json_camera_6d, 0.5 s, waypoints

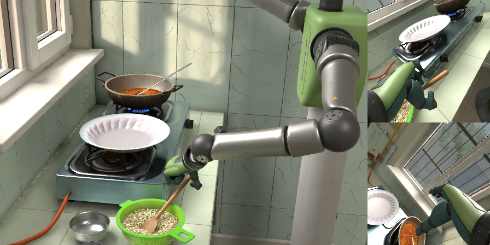R 22 -435 1595, -43 81 40, -89 -29 -36, 96, tips 15 -12 123, 21 106 124, 4 106 125, -13 107 122, -28 104 102. L 4 180 1451, 13 78 61, 81 27 -52, 26, tips 16 -19 107, 16 -75 107, 6 -44 74, -10 -40 66, -21 -39 60. Camera 837, 3 -92 -39
{"right": {"position": [0.022, -0.435, 1.595], "rotation": [0.176, 0.511, -0.842, -0.888, -0.287, -0.360], "gripper": 0.096, "thumb": [0.015, -0.012, 0.123], "index": [0.021, 0.106, 0.124], "middle": [0.004, 0.106, 0.125], "ring": [-0.013, 0.107, 0.122], "little": [-0.028, 0.104, 0.102]}, "left": {"position": [0.004, 0.180, 1.451], "rotation": [0.568, -0.566, 0.598, 0.813, 0.271, -0.516], "gripper": 0.026, "thumb": [0.016, -0.019, 0.107], "index": [0.016, -0.075, 0.107], "middle": [0.006, -0.044, 0.074], "ring": [-0.010, -0.040, 0.066], "little": [-0.021, -0.039, 0.060]}}

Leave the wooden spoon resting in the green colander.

{"right": {"position": [0.022, -0.435, 1.595], "rotation": [0.176, 0.511, -0.842, -0.888, -0.287, -0.360], "gripper": 0.096, "thumb": [0.015, -0.012, 0.123], "index": [0.021, 0.106, 0.124], "middle": [0.004, 0.106, 0.125], "ring": [-0.013, 0.107, 0.122], "little": [-0.028, 0.104, 0.102]}, "left": {"position": [0.009, 0.139, 1.429], "rotation": [0.576, -0.549, 0.606, 0.808, 0.270, -0.523], "gripper": 0.026, "thumb": [0.016, -0.018, 0.107], "index": [0.016, -0.075, 0.107], "middle": [0.006, -0.043, 0.074], "ring": [-0.010, -0.040, 0.065], "little": [-0.021, -0.039, 0.060]}}
